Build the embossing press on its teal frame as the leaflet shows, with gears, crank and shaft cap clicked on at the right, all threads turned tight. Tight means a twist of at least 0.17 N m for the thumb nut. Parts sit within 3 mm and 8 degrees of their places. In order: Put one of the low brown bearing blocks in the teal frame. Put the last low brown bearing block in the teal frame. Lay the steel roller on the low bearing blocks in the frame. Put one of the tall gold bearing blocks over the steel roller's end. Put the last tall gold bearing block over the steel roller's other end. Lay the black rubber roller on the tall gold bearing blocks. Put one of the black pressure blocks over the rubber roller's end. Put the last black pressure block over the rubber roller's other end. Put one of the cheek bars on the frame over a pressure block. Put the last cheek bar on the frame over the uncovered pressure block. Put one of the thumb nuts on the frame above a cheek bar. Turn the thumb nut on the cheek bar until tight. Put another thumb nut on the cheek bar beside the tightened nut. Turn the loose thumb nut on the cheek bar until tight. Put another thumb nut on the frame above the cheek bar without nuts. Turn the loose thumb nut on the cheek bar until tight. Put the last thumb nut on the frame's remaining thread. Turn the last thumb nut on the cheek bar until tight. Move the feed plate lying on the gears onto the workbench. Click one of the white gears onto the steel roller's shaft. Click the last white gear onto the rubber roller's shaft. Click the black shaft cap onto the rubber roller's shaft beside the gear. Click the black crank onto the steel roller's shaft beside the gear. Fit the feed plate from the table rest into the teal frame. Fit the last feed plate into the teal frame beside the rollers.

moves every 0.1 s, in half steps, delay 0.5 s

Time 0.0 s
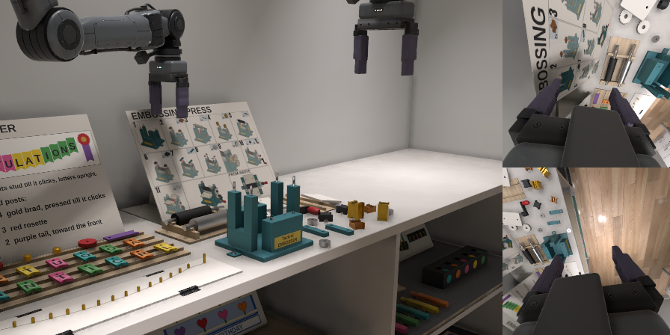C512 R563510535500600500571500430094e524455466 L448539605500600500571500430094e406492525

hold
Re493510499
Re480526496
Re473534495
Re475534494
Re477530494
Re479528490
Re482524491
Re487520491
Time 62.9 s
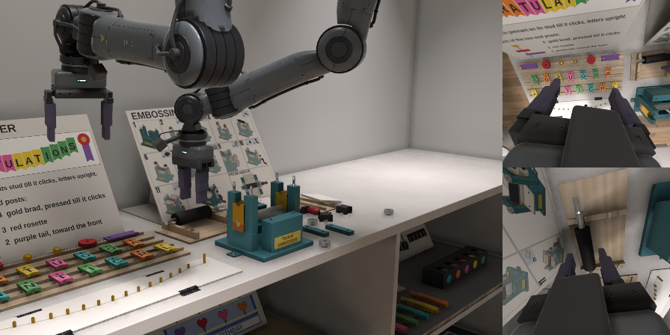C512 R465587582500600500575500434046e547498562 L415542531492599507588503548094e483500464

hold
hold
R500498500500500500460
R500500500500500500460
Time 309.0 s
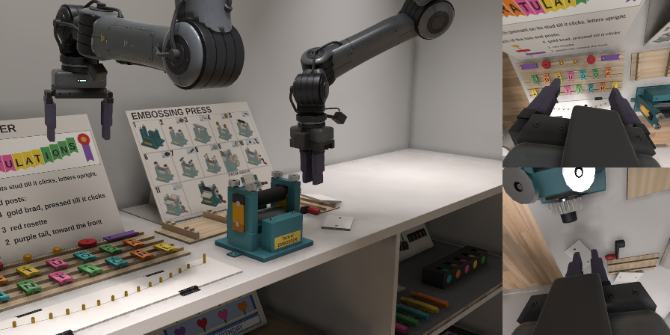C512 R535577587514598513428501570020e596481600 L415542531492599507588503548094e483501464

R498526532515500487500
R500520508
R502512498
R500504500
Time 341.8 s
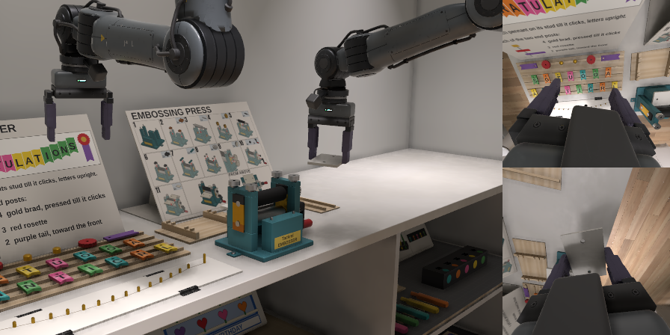C512 R541559571497600504590505457067e615477522 L415542531493599507588503548094e483500464

R480490466500508502500
R480490468500508502500
R481490474502508502500
R484492466500508502500e414518620
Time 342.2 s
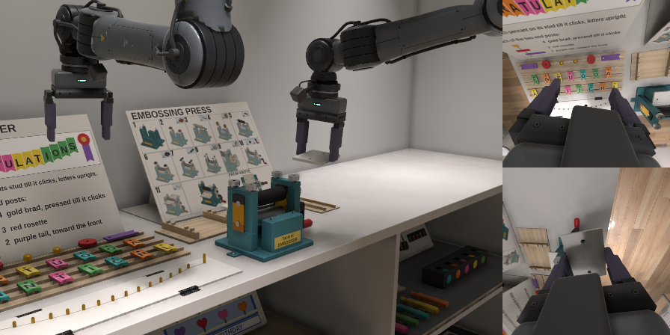C512 R534555560494600506585509448067e622479552 L415542531492599507588503548094e483500464

R483492472502508502500e406510610
R482492466500508502500e395504592
R480494466502508502500e392502575
R480492468502508502500e398500554
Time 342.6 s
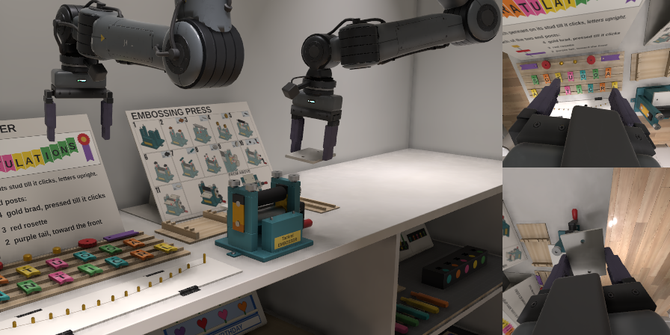C512 R530553552492599507581511443067e611484576 L415542531492599507588503548094e483500464

R480490466502508502500e410502536
R479504463503510505500e411504518
R477532461508510512500
R478562467513508517500
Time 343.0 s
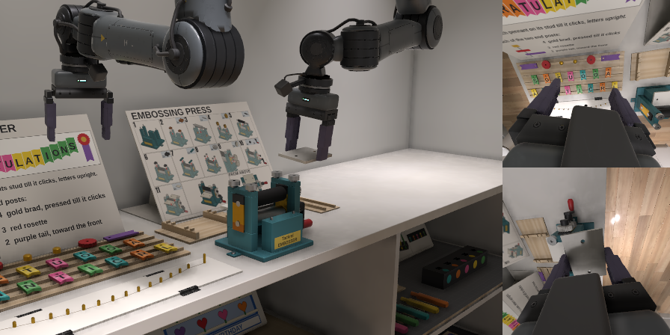C512 R527552546491599509578513438067e594486593 L415542531492599507588503548094e483500464

R485590485519504520500
R490596500517500519500e505532444
R489578506510500512500e567532446
R494554509503500505500e577520460
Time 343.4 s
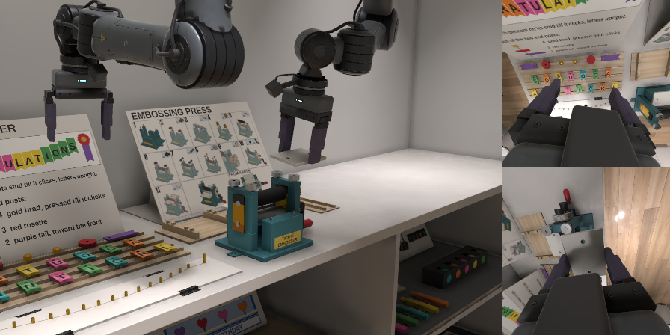C512 R522555538486598514571520433067e566486602 L415542531492599507588503548094e483500464

R494532511e553508480
R497514507e531502488
R498504502500500500500e518502489
R500502500e514502490
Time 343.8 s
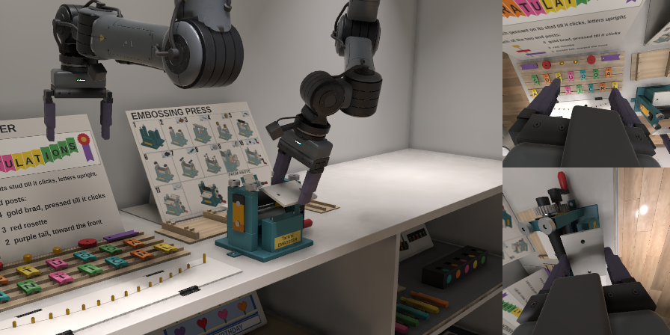C512 R519574536474593525566536434067e565492591 L415542531493599507588503548094e483500464

Re512502492
hold
hold
hold
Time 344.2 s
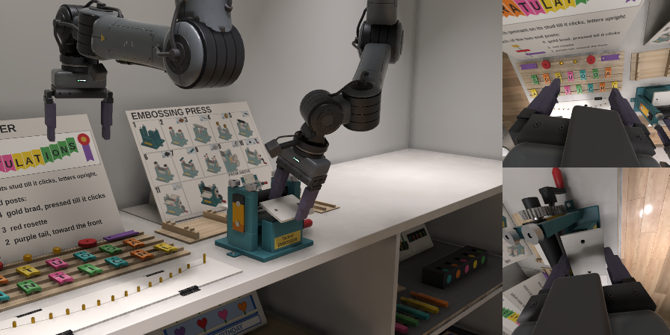C512 R518578538474593526566537435067e573494587 L415542531493599507588503548094e483500464

R497506504
R497512507
R497514507500500502500
R497512504500498502510
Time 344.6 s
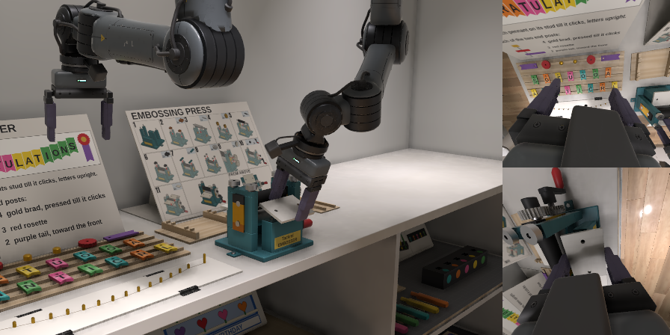C512 R518579538474593526566537435067e575494586 L415542531493599507588503548094e483500464

R498508500500500500504
R498502500
R498500500503500505500
R500500502507500507500e492506486
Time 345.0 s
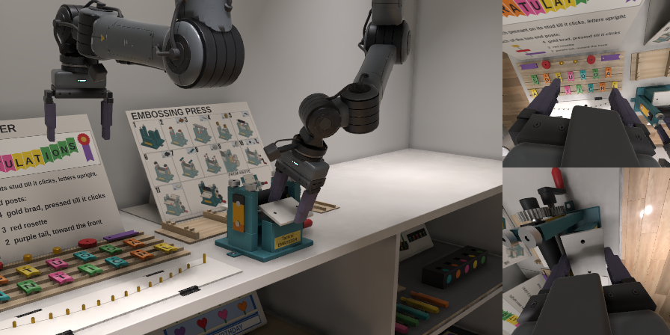C512 R517581539473593526566537435067e576494586 L415542531492599507588503548094e483500464

R498500500508500510500
R500500500510500510500
R497498504512500510500
R497496504512500510500
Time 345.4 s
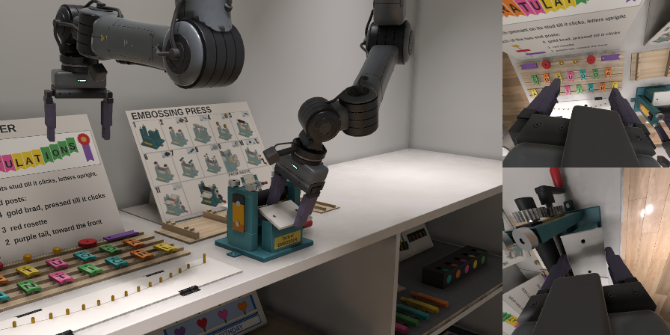C512 R517582539472592527566539435071e576494585 L415542531492599507588503548094e483500464

R498494502510500512500
R498494502510500512500
R494494499510500510500e519508463
R496494501511500508500e545506456
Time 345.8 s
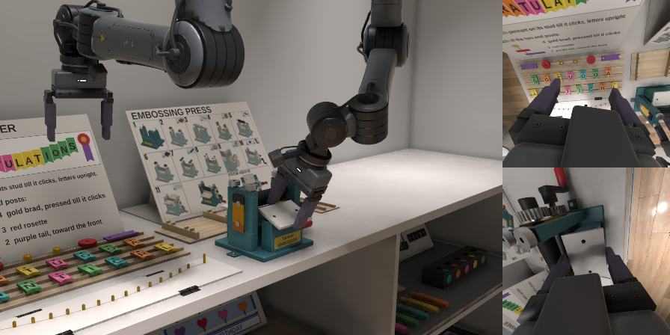C512 R517582539466588532563547438071e574495582 L415542531492599507588503548094e483500464

R503496505507500505500
Re516500491
hold
hold
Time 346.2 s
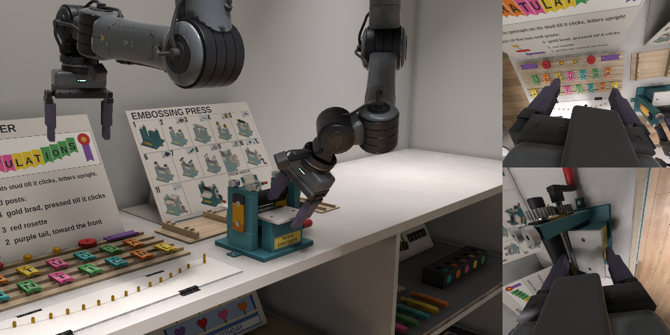C512 R516580540457581540558558443071e574498575 L415542531492599507588503548094e483500464

R510490490e516500489
R518474481497500495523e543496478
R520454479483500481500e556488492
R516436489471500470500e557484509
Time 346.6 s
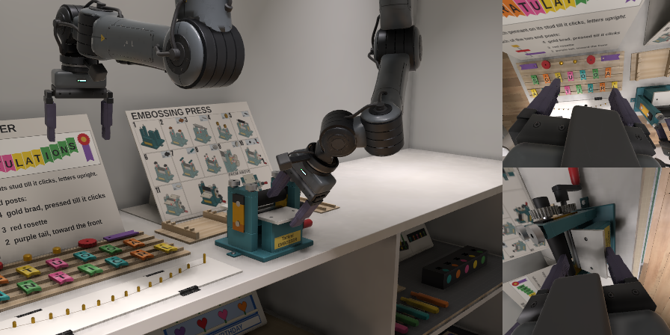C512 R516580540456579542556561445071e578498571 L415542531493599507588503548094e483500464

R526428501464500463500e562480508
R546432507463500460500e571476489
R568450519468500467500e585464492
R586472531476500475500e599448515
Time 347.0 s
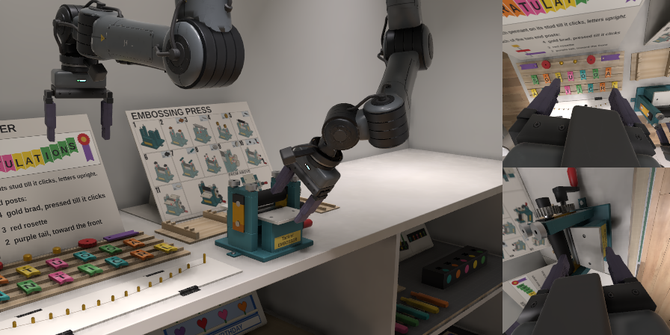C512 R519574537461584537560554441071e586497569 L415542530493599507588503548094e483500464

R585482533483500481500e604436510
R568486525486500487500e599430484
R557490519488502490500e592428457
R546490517493500493500e569442458
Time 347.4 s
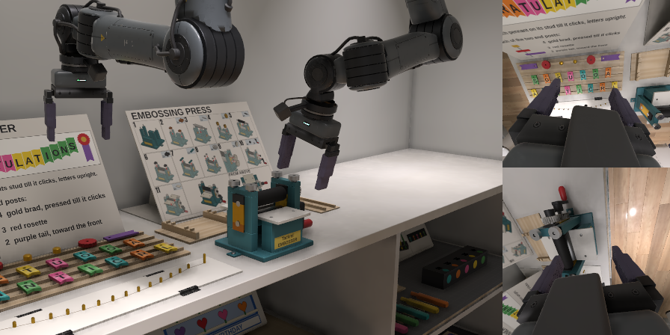C512 R527561538484597515570522432094e597493569 L415542531493599507588503548094e483500464

R528488512e536466480
R511492506500500500500e513486498
Re504496503
hold
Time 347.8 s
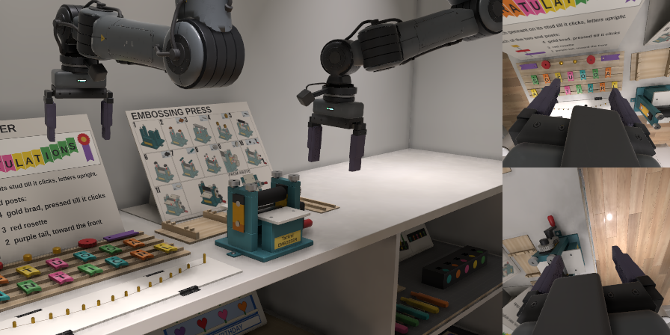C512 R544557544497600502572503430094e620480569 L415542531493599507588503548094e483500464

hold
hold
hold
hold
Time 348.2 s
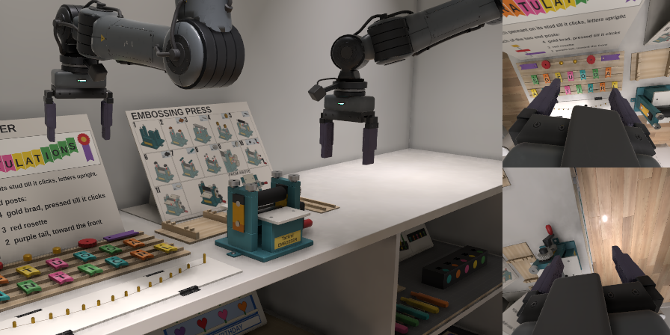C512 R549555546500600500572500430094e629471564 L415542531493599507588503548094e483500464

hold
hold
hold
hold
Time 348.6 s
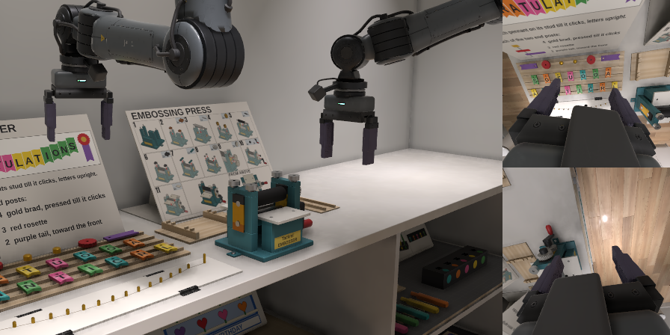C512 R549555546500600500572500430094e629471564 L415542531492599507588503548094e483500464

hold
hold
hold
hold
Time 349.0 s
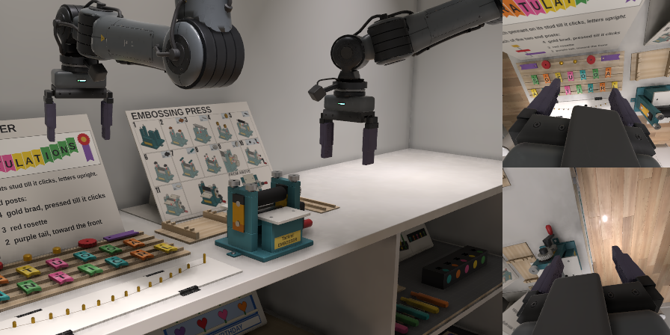C512 R549555546500600500572500430094e629471564 L415542531492599507588503548094e483500464

done
